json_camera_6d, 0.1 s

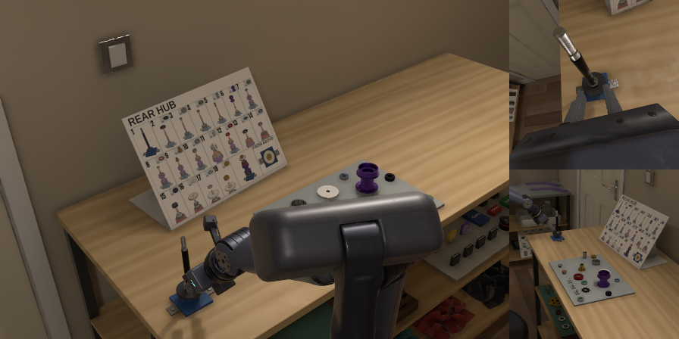R -115 231 1236, -40 39 83, 74 -39 55, 34. Base. Camera 938, -4 -84 -54
{"arm": {"position": [-0.115, 0.231, 1.236], "rotation": [-0.534, -0.834, 0.134, 0.742, -0.387, 0.547], "gripper": 0.034}, "base": [0.000, 0.000, 0.000]}

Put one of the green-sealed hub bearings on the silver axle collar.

{"arm": {"position": [-0.081, 0.216, 1.211], "rotation": [-0.515, -0.844, 0.148, 0.765, -0.374, 0.524], "gripper": 0.044}, "base": [0.000, 0.000, 0.000]}
